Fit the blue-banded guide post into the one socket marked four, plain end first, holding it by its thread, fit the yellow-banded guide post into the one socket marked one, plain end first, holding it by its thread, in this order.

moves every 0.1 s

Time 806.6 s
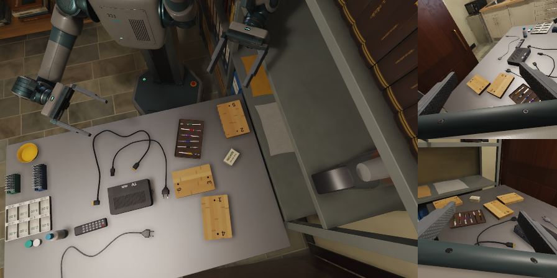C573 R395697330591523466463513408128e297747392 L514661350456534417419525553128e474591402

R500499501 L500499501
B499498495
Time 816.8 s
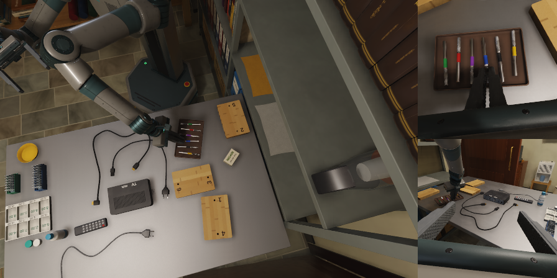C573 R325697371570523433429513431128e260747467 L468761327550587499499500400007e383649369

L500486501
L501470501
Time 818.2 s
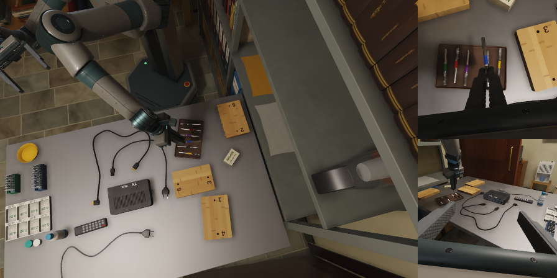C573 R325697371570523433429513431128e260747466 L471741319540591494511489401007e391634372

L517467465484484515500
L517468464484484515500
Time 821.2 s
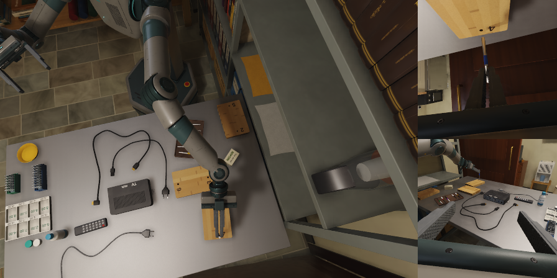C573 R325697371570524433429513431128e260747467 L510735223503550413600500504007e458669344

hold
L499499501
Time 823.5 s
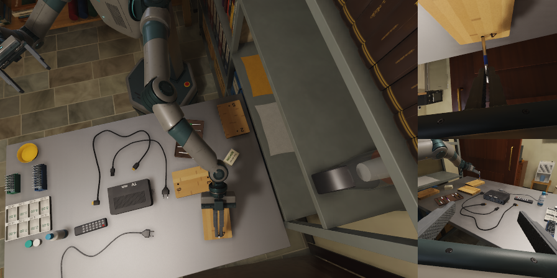C573 R325697371570523433429513431128e260747467 L510739224503550413600500504007e457673343

L499503501
L499504502
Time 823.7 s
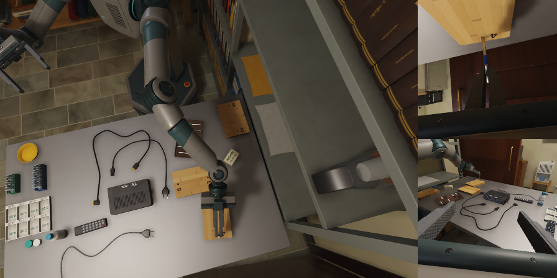C573 R325697371570523433429513431128e260747467 L510739223503550413600500504007e457674343

L499504502
hold
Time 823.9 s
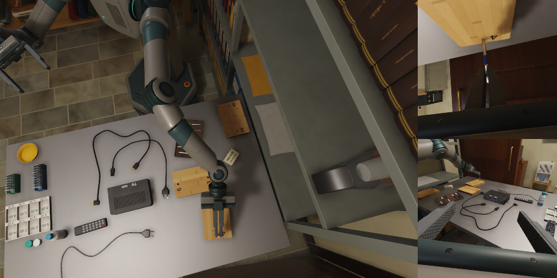C573 R325697371570523433429513431128e260747467 L510740223503550413600500504007e457674343

hold
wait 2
L500502502
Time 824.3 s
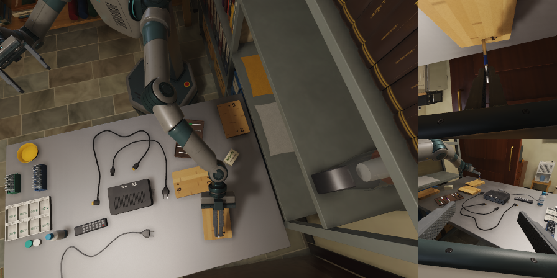C573 R325697371570523433429513431128e260747467 L510741223503550413600500504007e457675343

L500506502
L500508502e497516498
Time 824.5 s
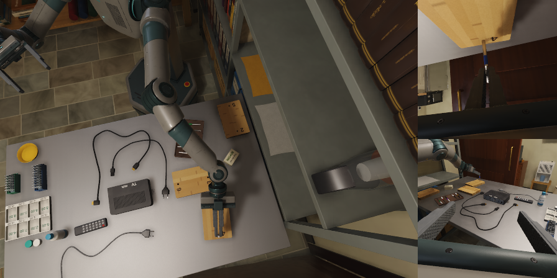C573 R325697371570523433429513431128e260747467 L510741224503550413600500504007e457675343

L500507501
L499504501
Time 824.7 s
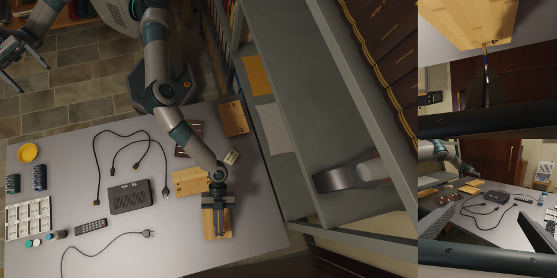C573 R325697371570523433429513431128e260747467 L510743224503550413600501503007e456677342

hold
hold
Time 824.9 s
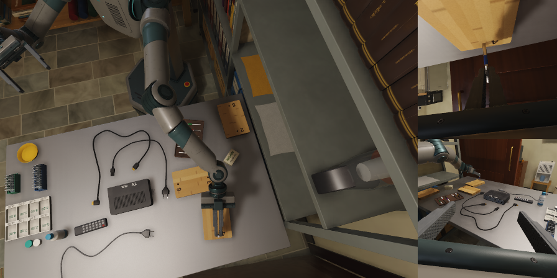C573 R325697371570523433429513431128e260747467 L510743223503549413600500504007e456678342

hold
L500500502
L500500502501500500527
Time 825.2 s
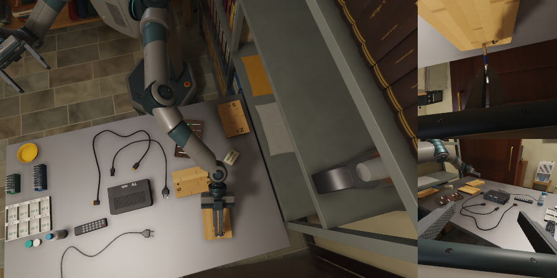C573 R325697371570523433429513431128e260747467 L510743223503549413600500504007e456679342

hold
hold
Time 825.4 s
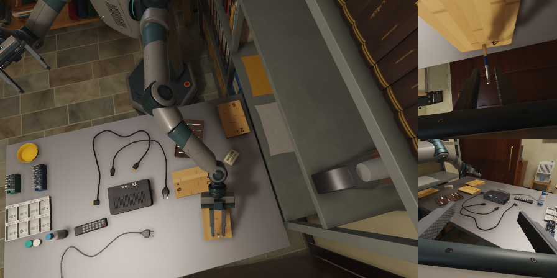C573 R325697371570524433429513431128e260747467 L510744223503550413600500504034e456679342

L500497502
L500494503
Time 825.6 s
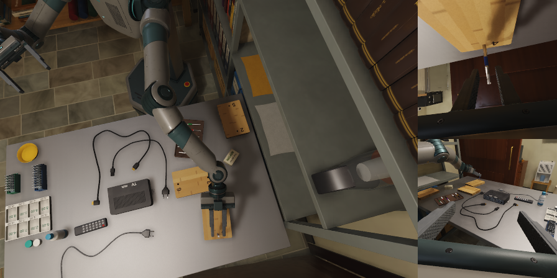C573 R325697371570523433429513431128e260747467 L510744223503550413600500504034e456678342

L499485509
L499474515500499500500
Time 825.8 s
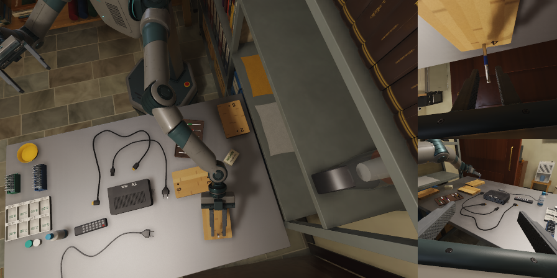C573 R325697371570523433429513431128e260747467 L510743224503550413600500504034e455678342

L498465523503497503500
L497461529506494506500
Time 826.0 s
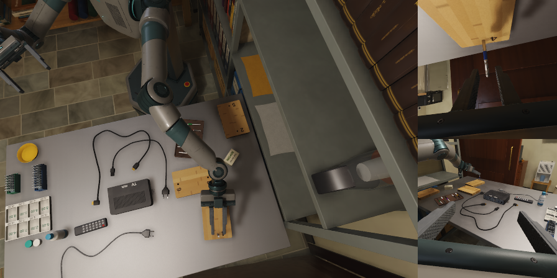C573 R325697371570524433429513431128e260747467 L510740226503550413600500504034e452673342

L496465533510491509500
L495471535513488512500e484453510
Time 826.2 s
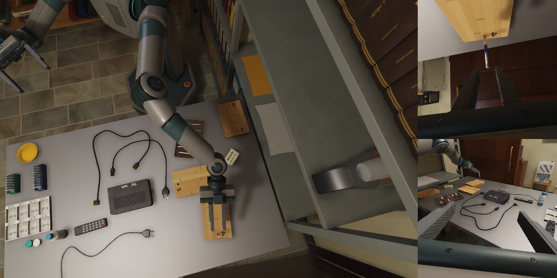C573 R325697371570523433429513431128e260747467 L509733231505554416600505508034e449665343

L494478537516487514500
L492483539517486515500
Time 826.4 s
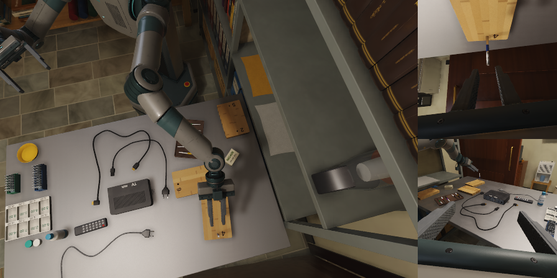C573 R325697371570523433429513431128e260747467 L508729236506560420598510515034e447658345

L491488542518485515500
L490491543518485515500
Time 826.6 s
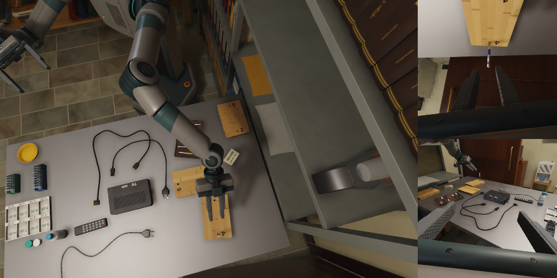C573 R325697371570523433429513431128e260747466 L507727240506565425597515521034e445653347

L490494544518485515500
L489497544518485516500
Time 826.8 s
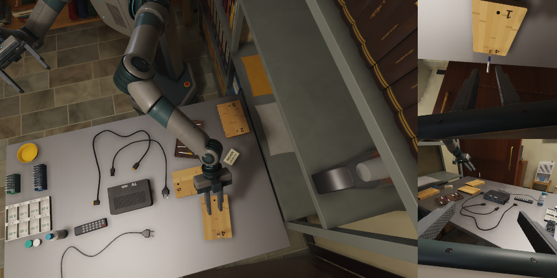C573 R325697371570523433429513431128e260747466 L506726246506572431593520530034e442649348

L489498545518485516500
L488500546518485516500e491490504
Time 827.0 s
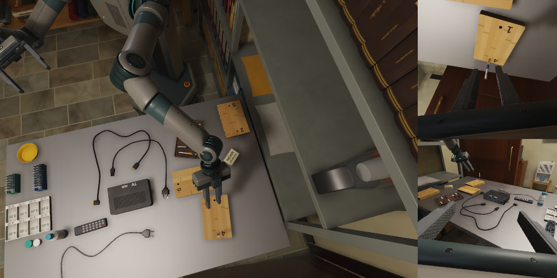C573 R325697371570523433429513431128e260747466 L504726253505579438589525539034e440647349

L488500546518485515500e493491504
L487501546518485515500
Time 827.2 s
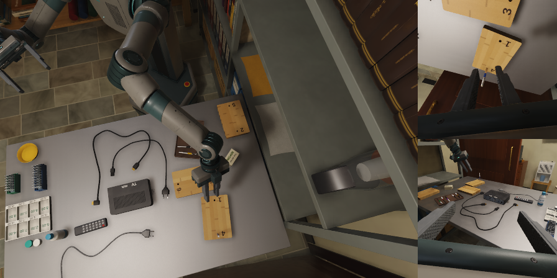C573 R325697371570523433429513431128e260747466 L503726259503584446583528548034e439645350

L487501545518485515500
L487502545518485516500
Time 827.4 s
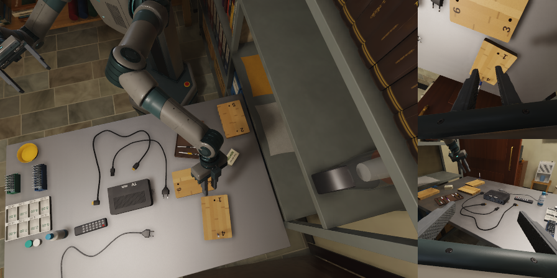C573 R325697371570523433429513431128e260747467 L501726266500589454577529557034e438644351

L487502545517485516500
L487503545517485516500
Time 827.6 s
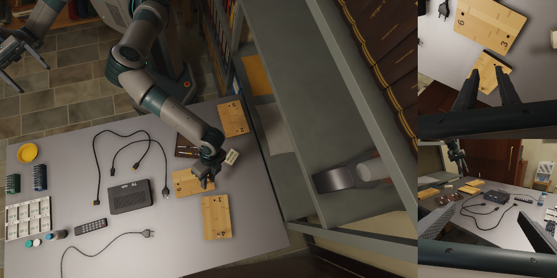C573 R325697371570523433429513431128e260747466 L498727274495593464568530567034e438643351

L487504545517486515500
L486507544518486515500e509500499
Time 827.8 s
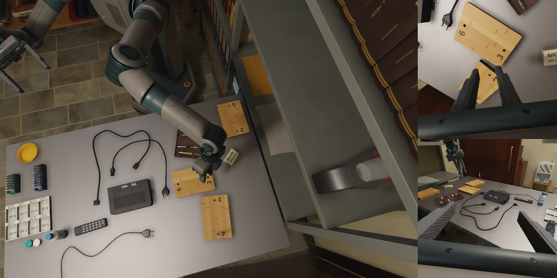C573 R325697371570523433429513431128e260747466 L497727279491595469562529573034e438643351

L486510543518486516500e511503498
L487513541518486516500e514505497
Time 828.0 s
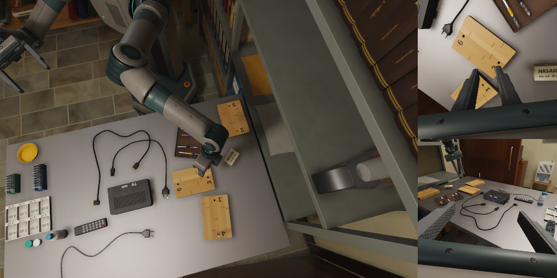C573 R325697371570523433429513431128e260747467 L495728285486596477554527580034e439642351

L487517540517485516500
L487520538517486516500
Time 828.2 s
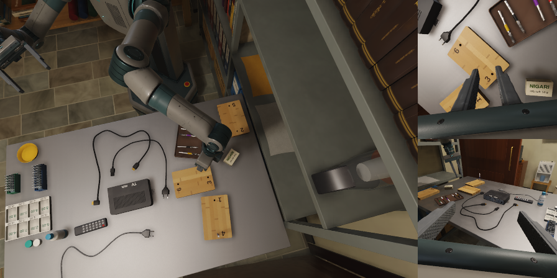C573 R325697371570523433429513431128e260747467 L492731293477596486543523587034e441643351

L488523535517485516500
L488525532517486516500
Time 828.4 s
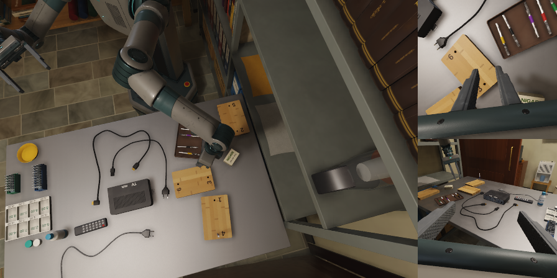C573 R325697371570523433429513431128e260747467 L490735298470595493535518592034e444645350

L489527530517486515500
L489529528517486515500
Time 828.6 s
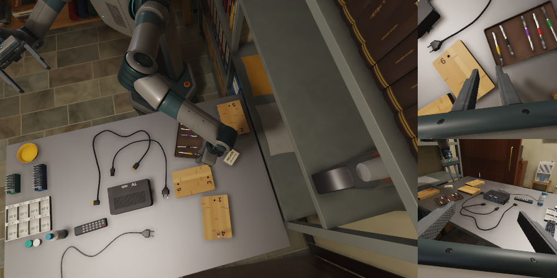C573 R325697371570523433429513431128e260747467 L489738302465594497528514595034e447648348

L491528525515488513500e523524493
L492525522512490511500
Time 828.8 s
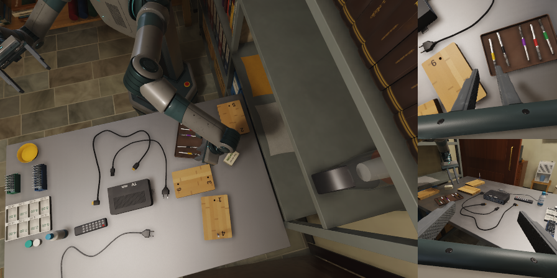C573 R325697371570523433429513431128e260747467 L488742306458591502520507598034e450652347

L495518516
L496511510
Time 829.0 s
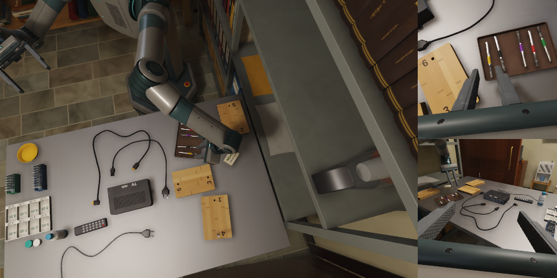C573 R325697371570524433429513431128e260747467 L486746309452588506515502599034e453654347

hold
hold
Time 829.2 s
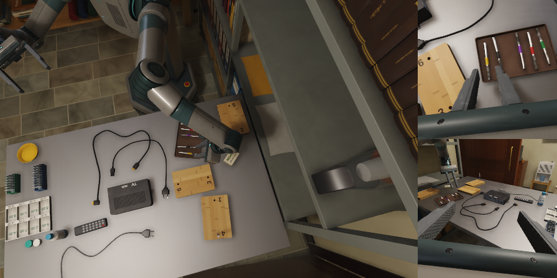C573 R325697371570523433429513431128e260747467 L486749310451587507513500599034e453655346

L499499502
hold
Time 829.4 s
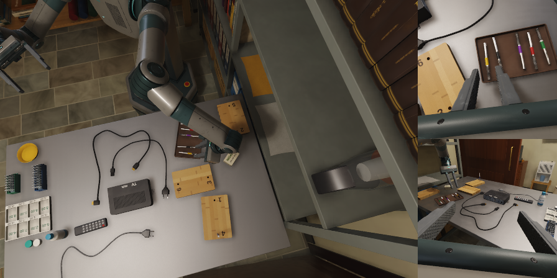C573 R325697371570523433429513431128e260747467 L486749310451587507513500599034e453655346

hold
hold
L497508502500500500479
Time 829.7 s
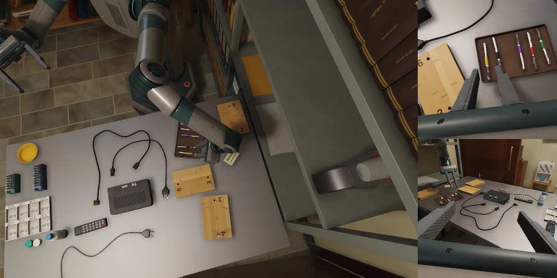C573 R325697371570523433429513431128e260747467 L486749310451587507513500599034e453655346

L494517503
L493524503
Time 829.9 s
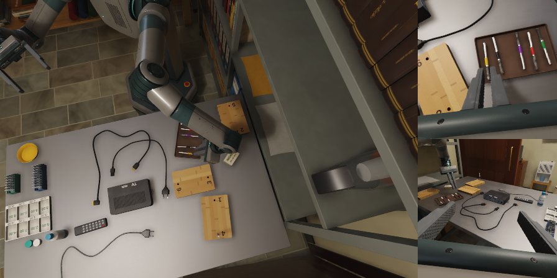C573 R325697371570523433429513431128e260747467 L485751311451587507513500599013e453656346

L494526503
L496523503
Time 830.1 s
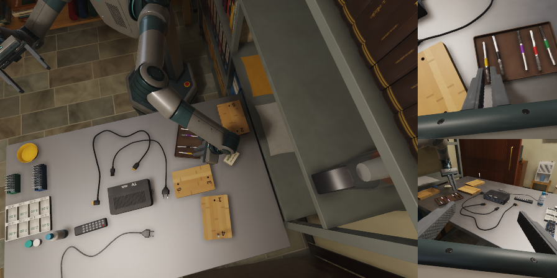C573 R325697371570524433429513431128e260747467 L484755311450587507513500599013e452659345

L498519502
L499514502
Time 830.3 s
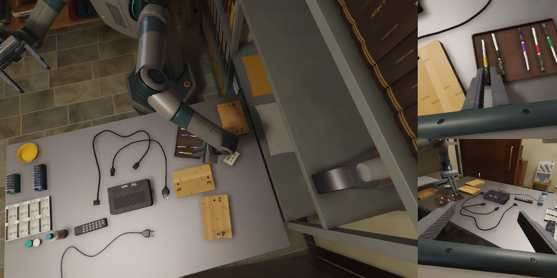C573 R325697371570524433429513431128e260747467 L484758311450587507513500599013e452661345

L500510502e503505499
Le502502500
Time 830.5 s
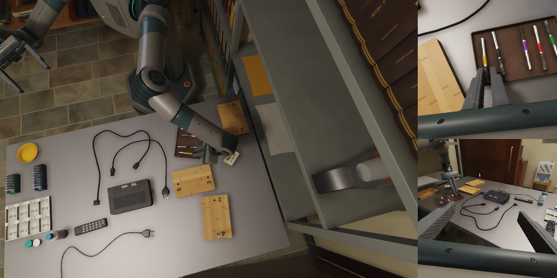C573 R325697371570523433429513431128e260747467 L484760311450587507513500599013e452662344

hold
hold
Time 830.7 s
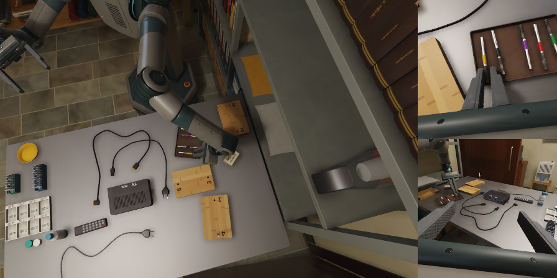C573 R325697371570523433429513431128e260747467 L484761311450587507513500599013e453662345

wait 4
L500499501
hold
hold
L500499501499500500487
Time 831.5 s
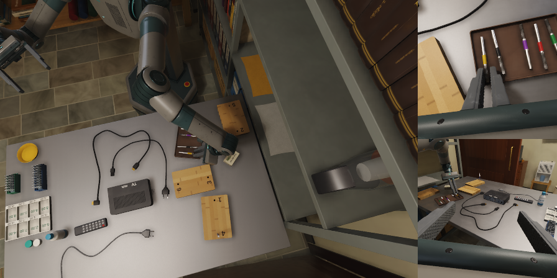C573 R325697371570523433429513431128e260747466 L484761311451587507513500599013e453662345

hold
hold
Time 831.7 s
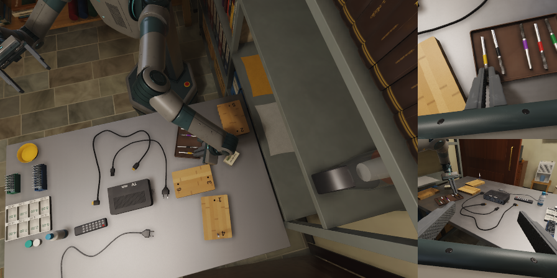C573 R325697371570523433429513431128e260747466 L484761311450587507513500599007e453662345

L499498501500500500500
L499495501
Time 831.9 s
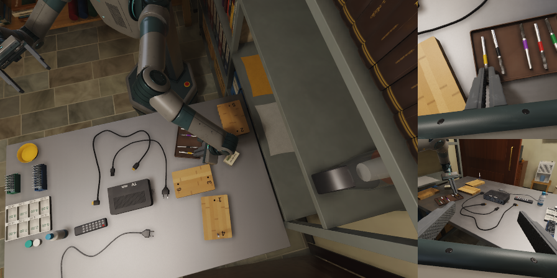C573 R325697371570523433429513431128e260747466 L484761311450587506513500599007e453662345

L499490501
L500477502
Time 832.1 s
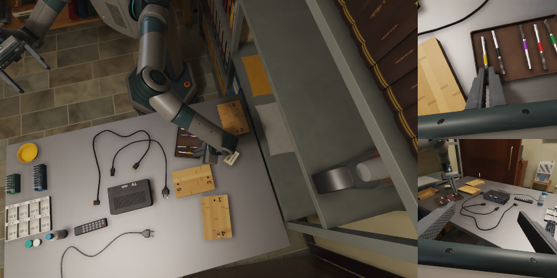C573 R325697371570524433429513431128e260747466 L484761311451587507513500599007e453661345

L500462502
L500458502
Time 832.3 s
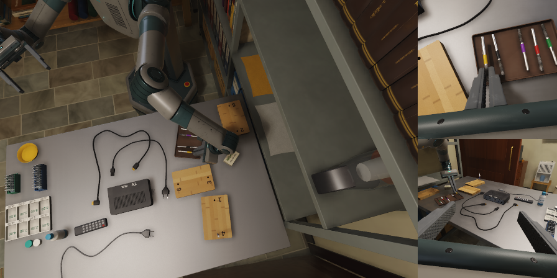C573 R325697371570523433429513431128e260747466 L484757311451587506513500599007e452659345

L500468502
L500482501
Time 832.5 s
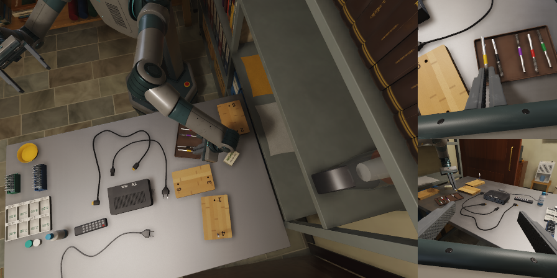C573 R325697371570523433429513431128e260747467 L484750311451587506513500599007e451655346

hold
hold
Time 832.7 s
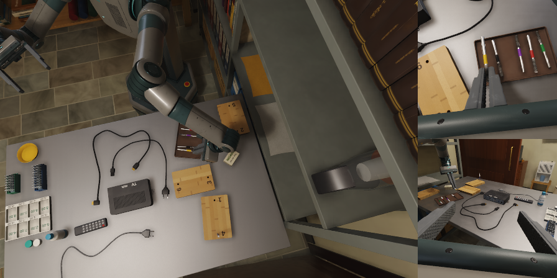C573 R325697371570523433429513431128e260747467 L484749311451587507513500599007e451655346

hold
hold
L501491497495504495500
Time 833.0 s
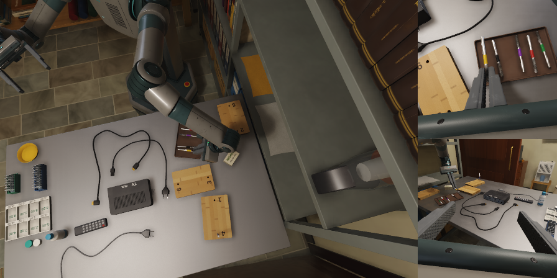C573 R325697371570523433429513431128e260747466 L484749311450587507513500599007e451655346

L504484491491507490500e480485504
L505477486488510485500e469478507
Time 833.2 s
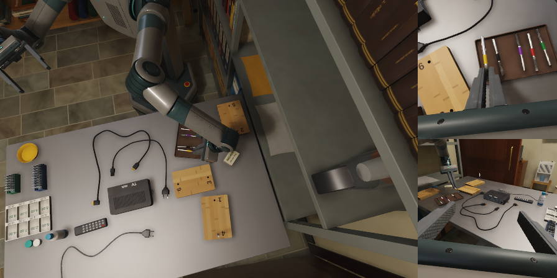C573 R325697371570524433429513431128e260747466 L484747310453588505516503599007e449653347

L507474485486512482500
L507473484486512481500
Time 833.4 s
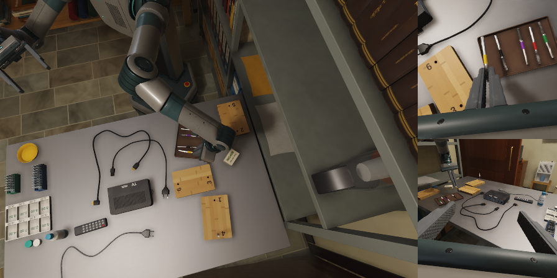C573 R325697371570523433429513431128e260747467 L485745308459591502520507598007e444649348

L508473483485512481500
L508474483485512481500
